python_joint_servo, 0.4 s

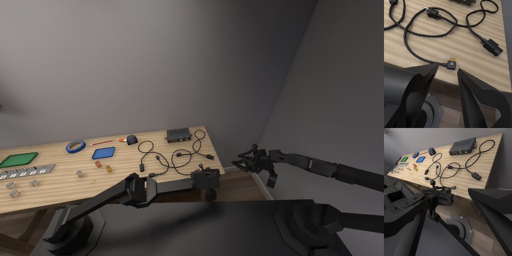R joints 44 -35 143 32 20 159, 269 -217 233, 46 69 -56, 71 -66 -23, 66. L joints 77 63 36 134 -88 96, 330 -58 53, 68 23 -69, 27 -96 -6, 32. Camera -121 -2 720, 79 -2 -61, -2 -100 0
right.servo_j([0.771, -0.613, 2.497, 0.553, 0.342, 2.779])
right.gripper.move(0.066)
left.servo_j([1.347, 1.100, 0.633, 2.342, -1.535, 1.683])
left.gripper.move(0.032)

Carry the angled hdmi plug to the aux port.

left.servo_j([1.345, 1.121, 0.608, 2.356, -1.538, 1.683])
